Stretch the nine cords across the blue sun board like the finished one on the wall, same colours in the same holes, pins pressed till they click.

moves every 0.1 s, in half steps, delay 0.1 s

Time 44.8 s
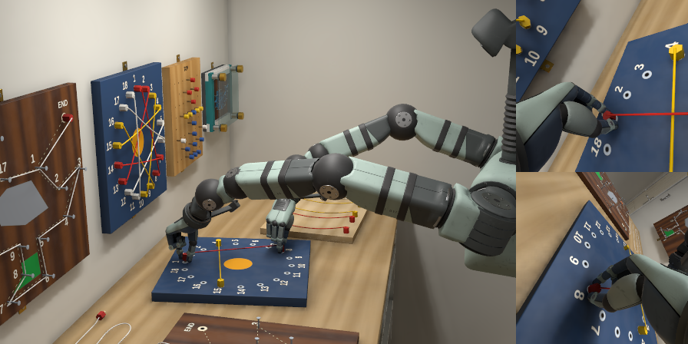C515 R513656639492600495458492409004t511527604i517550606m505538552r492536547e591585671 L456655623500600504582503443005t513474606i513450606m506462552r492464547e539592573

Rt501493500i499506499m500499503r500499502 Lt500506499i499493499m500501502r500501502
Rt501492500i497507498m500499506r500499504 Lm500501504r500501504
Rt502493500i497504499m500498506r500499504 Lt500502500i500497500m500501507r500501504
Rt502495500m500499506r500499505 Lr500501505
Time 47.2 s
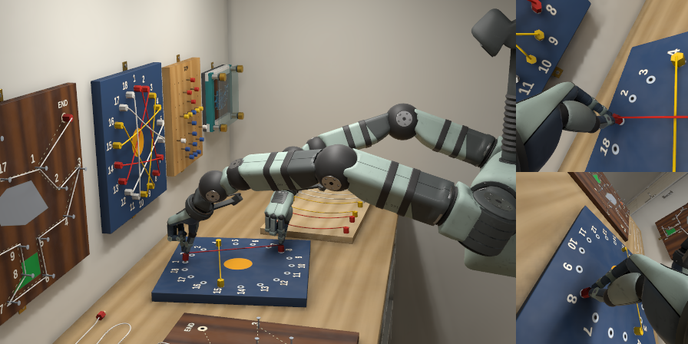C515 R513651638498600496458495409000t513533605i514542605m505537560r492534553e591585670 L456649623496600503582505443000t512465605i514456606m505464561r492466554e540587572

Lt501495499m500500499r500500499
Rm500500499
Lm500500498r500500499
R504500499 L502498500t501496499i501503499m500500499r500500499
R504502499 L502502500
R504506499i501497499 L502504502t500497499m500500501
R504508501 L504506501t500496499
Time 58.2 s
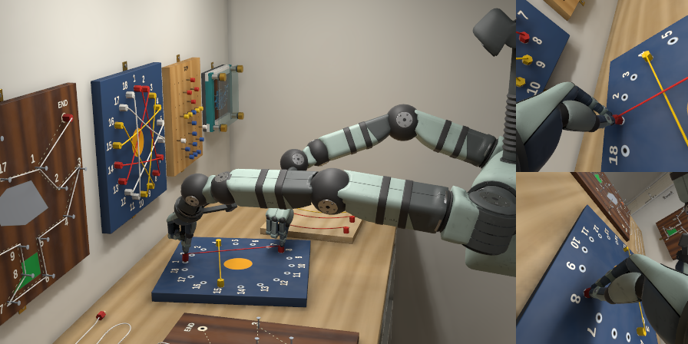C515 R514653638497600496458495409000t511534605i515541605m505537559r492534553e591585670 L457649622498600504552505415000t512466605i515457605m505463561r492466554e537599573

Lm500500501r500500501
hold
Lt500497499
Li500501500m500500501
Lr500500501
hold
Li500502499
L504502499i500503499
Lr500500499
hold
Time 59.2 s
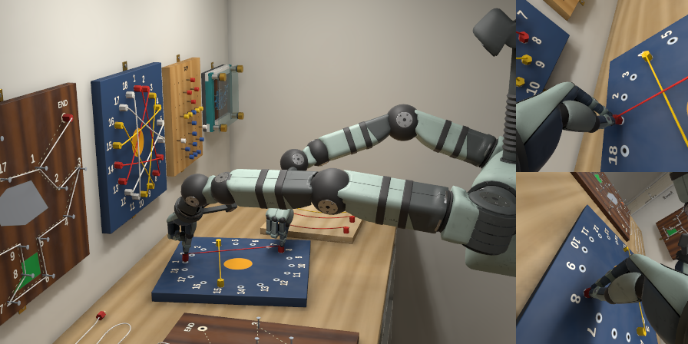C515 R514653638497600496458495409000t511534605i515541605m505537559r492534553e591586670 L457649622498600504552505415000t512466605i514457605m505463562r492466554e537599572

hold
Li500501500
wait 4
Li501503499m500500499
hold
Lt501496499
Lt501496498
Lt501495498i501504498m500500499r500500499
Li500504499
Lm500500499r500500499
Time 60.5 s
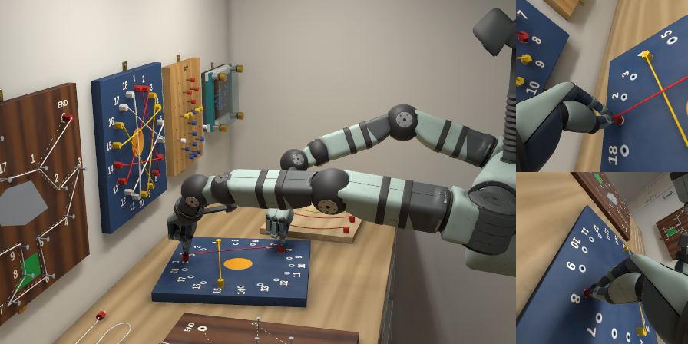C515 R514653638497600496458495409000t511534605i515541605m505537559r492534553e591586670 L457649622498600504552505415000t512465604i515456606m505463560r492466553e537599572

L502500500t500496499m500500499r500500499
L502504500
L502506502
L502508502t501497499i501503499
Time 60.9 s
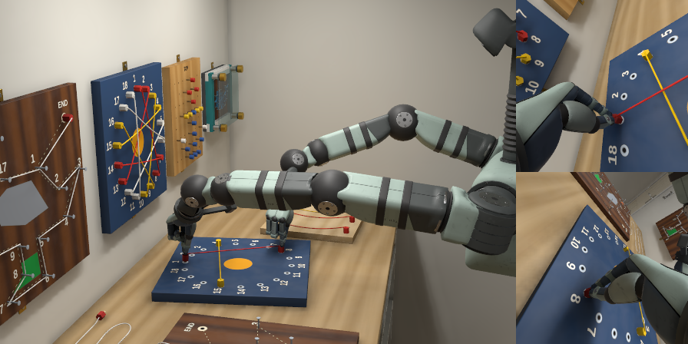C515 R514653638497600496458495409000t511534605i515541605m505537559r492534553e591586670 L456650622498600504552505415000t512465605i514456606m505463559r492466552e537601573

L502508502
L502508500
L502510500t501495499i501503499
L502512502i500503499
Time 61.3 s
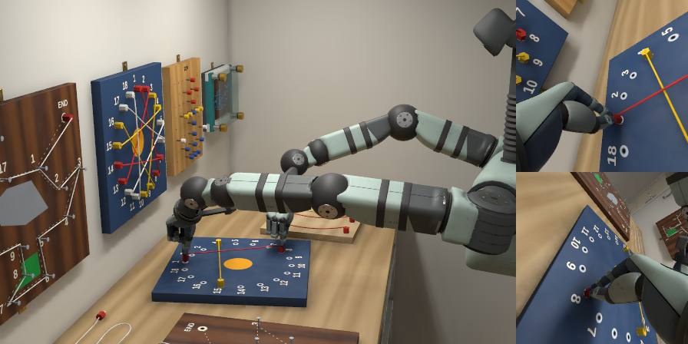C515 R514653638497600496458495409000t511534605i515541605m505537559r492534553e591586670 L456651622497600505552505415000t512466605i515458605m505463559r492466552e537603574

L502516502
L502522502498496498500i500503499
L502526502498488498500t500494498
L504532501500480498500t500493498i500504499
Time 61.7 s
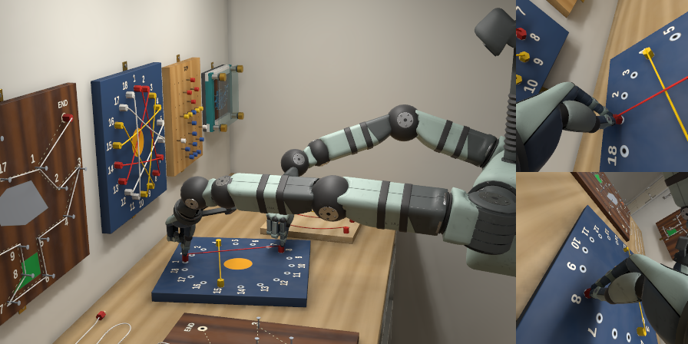C515 R514653638497600496458495409000t510534605i515541605m505537559r492534553e591586670 L456651623497600504555505417000t512467605i515458605m505463559r492466552e537602574

L504534501500472498500
L502536502498466498500
L502528502498462498500
L504524499500464498500
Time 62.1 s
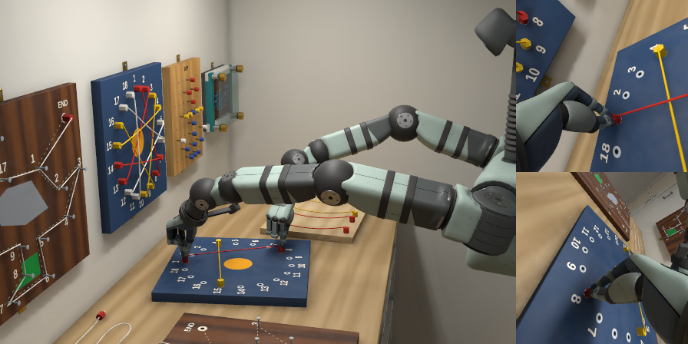C515 R514653638497600496458495409000t511534605i515541605m505537559r492534553e591586670 L456652623496600504573506432000t510465605i514457605m505463559r492466552e538593573

L504524499500472498500
L504524499498482498500
L502524500498490498500
hold
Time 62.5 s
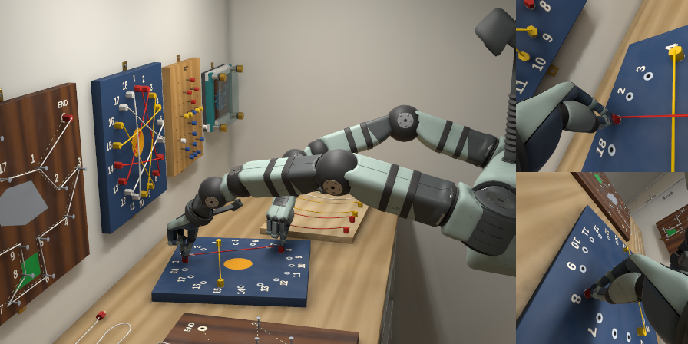C515 R514653638497600496458495409000t511534605i515541605m505537559r492534553e591586670 L456652623495600503582506443000t509465605i514457605m505463559r492466552e539590573

hold
R498506500 L502518500499500496500
R498500500502500498500 L502510500
R500486502504500497500 L502496502497500494500
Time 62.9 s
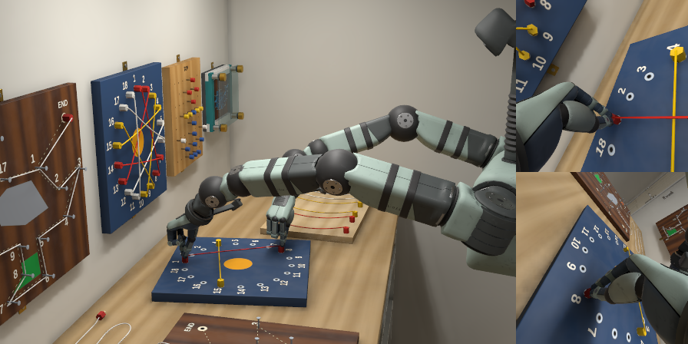C515 R514653638498600496458496409000t511534605i515541605m505537559r492534553e591586670 L456652623496600503582505443000t509465605i514457605m505463559r492466552e540590574

R502472502504502497500 L504480501495500495500i501504499
R508466503504506497500t502502499i499500500m500500501 L509468509497500496500t503499500i500499500m500500501r500500501
R517468506504512499500t502493499i498510501m500500502r500500502 L516462516498502498500t503507500i499490501m500500502r500500502
R526480513504522499500t503488499i498517501m500500503 L525474523498502498500t502513500i498485500m500500503r500500503
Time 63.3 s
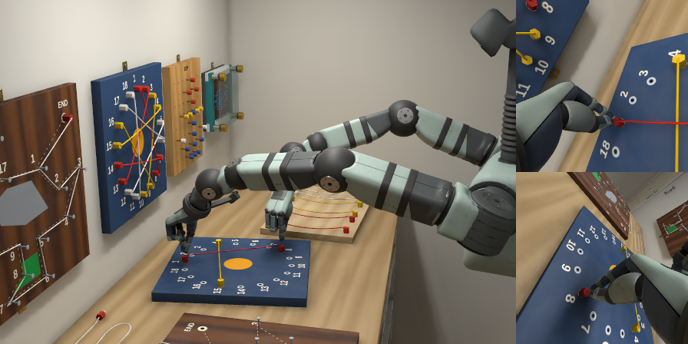C515 R515647639500600499454499411000t511532605i514542605m505537560r492534553e593580669 L457648625499600501582501442000t511467605i514457606m505463560r492466553e541588576

R529492518502530500500t502488499i498516500r500500502 L528488533498504498500t502513500
R531498522500536500500 L531498540500504500500t500509499
R533500524500538500500t500496500i500505499 L534500544500504500500i500495499
R535500524500538500500 L536498544500504500500
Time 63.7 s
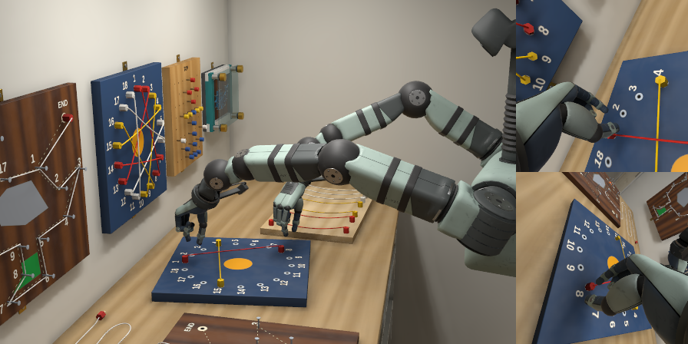C515 R521646643500600500434500425014t513521604i512558605m506537562r492534555e600568669 L462646632500600500580500440013t512479604i513443605m505463562r492466555e543585579

R535498524500538500500 L538498543500506500500
R533498524500538500500 L536498544500506500500
R533500524500538500500 L536498546500506500500e507506519
R533500524500538500500e529474504 L536500544
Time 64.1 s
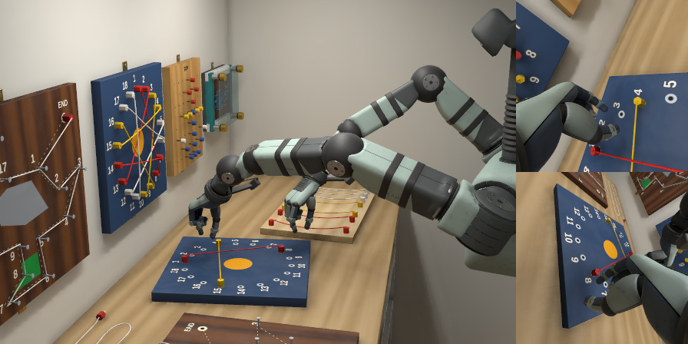C515 R528646648500600500416500446015t513520604i513558605m506537562r492534555e607560669 L469646642500600500578500437014t512479604i513442605m505463562r492466555e545583583

R533500522500540502500 L536502542500504500500
R531498522500540502500 L536498544500506502500
R531498524500538500500 L538496541500506502500
R531500524500538500500 L538498541500506500500
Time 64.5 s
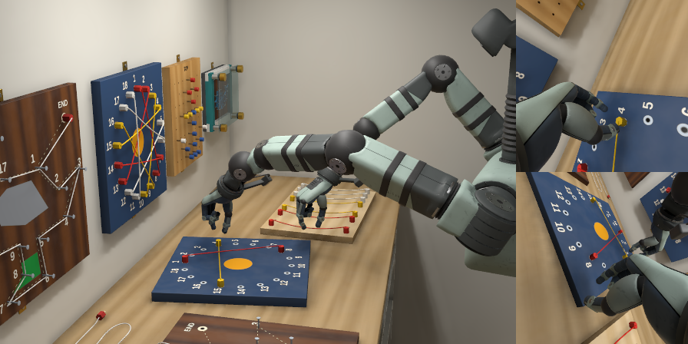C515 R534646653499600500404499472015t513520604i513558605m506537562r492534555e614554668 L477646651500600500575500434014t512479604i513442605m505463562r492466555e547582587

R531500524500538500500 L536500542
R531500522500538500500 L536500544500504500500
R531500522500538500500 L536500542500506500500
R531500522500540500500 L538498541500506500500
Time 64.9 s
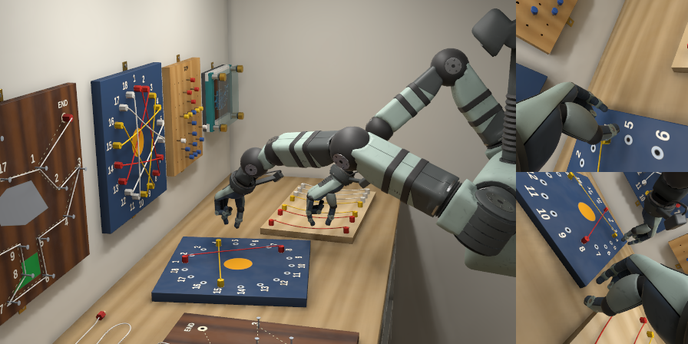C515 R540646658499600500400499500015t513520604i513558605m506537562r492534555e618550665 L484646660500600500573500432014t512479604i513442605m505463562r492466555e550582592

R531500522500540500500 L538498541500504500500
R531498524500538500500 L538498541500504500500
R531498524500538500500 L538500541500506500500
R529500524500538500500 L537500539500506500500
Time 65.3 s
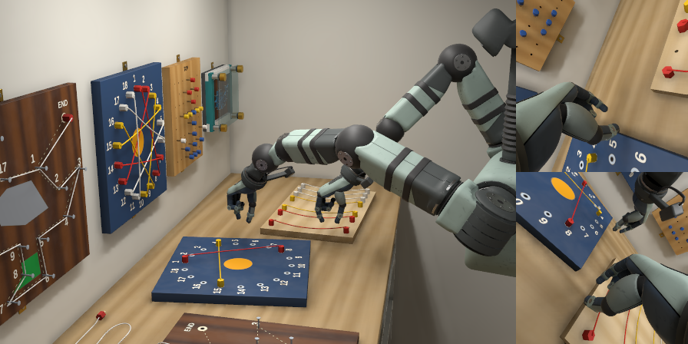C515 R546646663499600500404499528015t513520604i513558605m506537562r492534555e621547660 L491646669500600500570500429014t512479604i513442605m505463562r492466555e553583597

R529500524500540500500 L537500539502504500500
R529500524500540500500 L537498539502504500500
R529498522500538500500 L537498539500506500500
R529498522500538500500 L537498539
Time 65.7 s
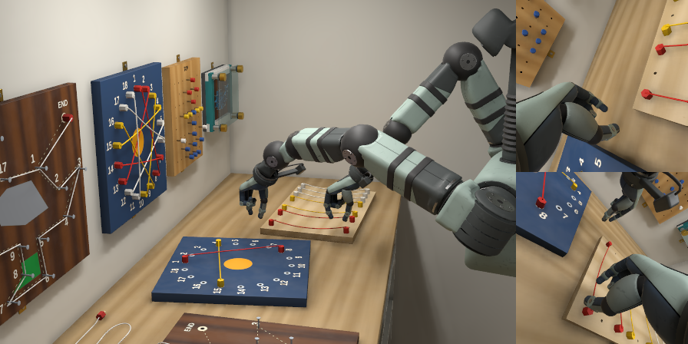C515 R552646668499600499416500554015t513520604i513558605m506537562r492534555e622546656 L499646678500600500568500426014t512479604i513442605m505463562r492466555e557584602

R527500525500538500500e496502497 L537500539500504500500
R525500521500532498500e493504511 L532500532500504500500
R518500516500526500500e493504511 L525500525500504500500
R513500510502518500500 L518498516
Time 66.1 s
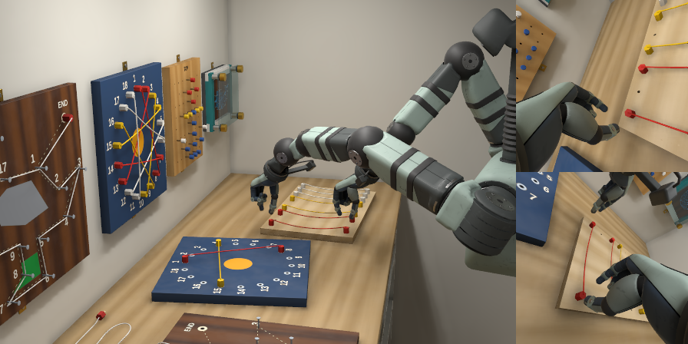C515 R557646673499600499431500573015t513520604i513558605m506537562r492534555e622546656 L505646686500600500566500425014t512479604i513442605m505463562r492466555e561586607

R509498505502510500500 L511498509
R504498499500504500500
hold
hold
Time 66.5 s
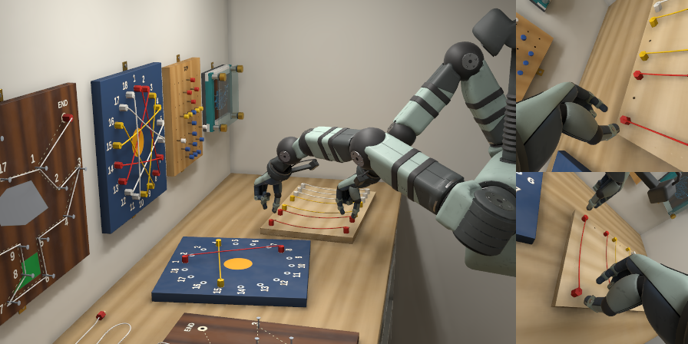C515 R558647674499600500435500576015t513520604i513558605m506537562r492534555e622546655 L506646687500600500565500424014t512479604i513442605m505463562r492466555e562587609

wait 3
R500498498 L501498496
L501498494
hold
hold
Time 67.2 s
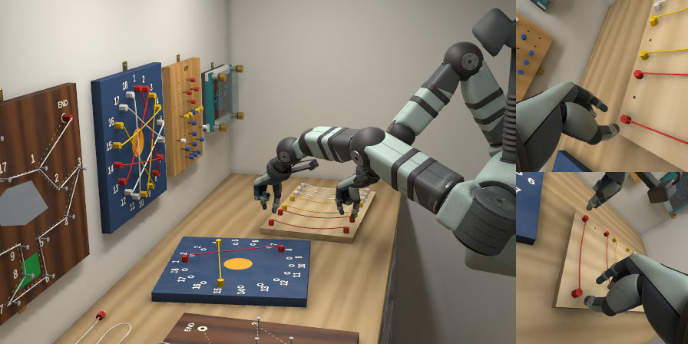C515 R558646674499600500435500576015t513520604i513558605m506537562r492534555e622546655 L506646686500600500565500424014t512479604i513442605m505463562r492466555e561586608

hold
R501504496 L504502499
R499508494502498498500 L506506503500500502500
R497518494 L508516503
R497526494t500502500i500499500 L508526503t501499500i500501500
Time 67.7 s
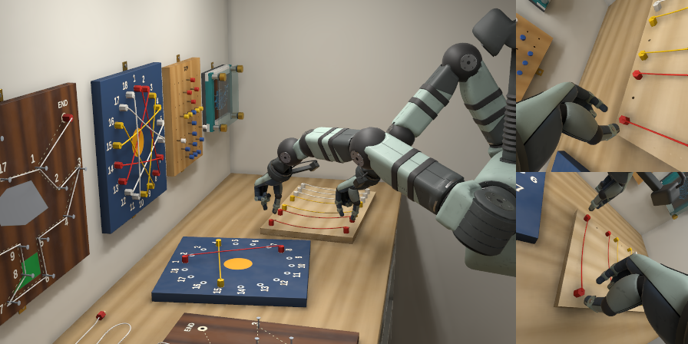C515 R557649673500600500434500575015t513520604i513558605m506537562r492534555e620547655 L507648687499600500565500424014t512479604i513442605m505463562r492466555e562587609

R499532496t500506500i500496500 L504530501t501496500i500504500
R500534498 L502532500t500496500
R502528500t500505500i500496500 L502524498t500496500i500504500
R502518498t500504500i500495500e482514516 L504516497t500497500i500504500
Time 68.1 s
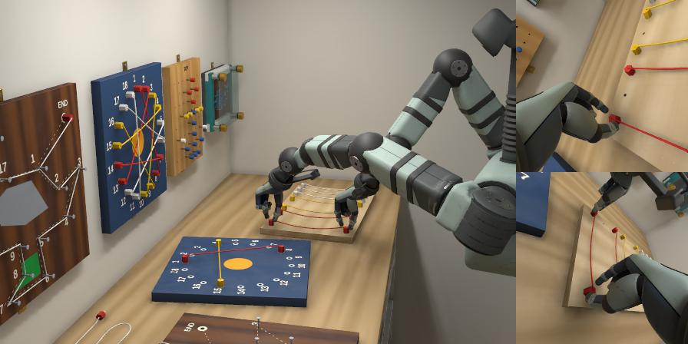C515 R557655673501600500434500575007t513526605i513554605m506537562r492534555e615551655 L507654688499600500566500424009t513476604i513446605m505463562r492466555e561590609

R504508497t500504500e489510524 L504508497t500497500i500504500
R502502500t500499500i500495500e495508521 Lt500497500i500504500
Ri501495500e496506513 L502498498t500497500i501505500
Rt500504499i500497499 Lt500499500i501505500
